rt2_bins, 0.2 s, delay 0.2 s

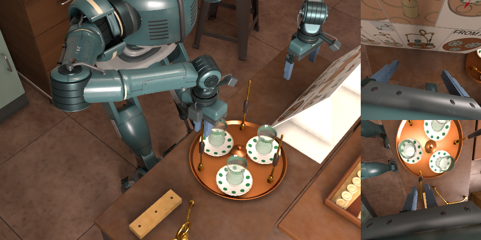R 403 -138 193, 0 -1 -100, 99 17 0, 20. L 378 302 131, -1 1 -100, 0 -100 -1, 110. Base. Camera 937 -657 1119, -49 41 -77, 64 76 -1

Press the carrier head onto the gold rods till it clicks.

0 133 122 141 128 128 128 185 128 128 128 128 128 128 0 128 128 128
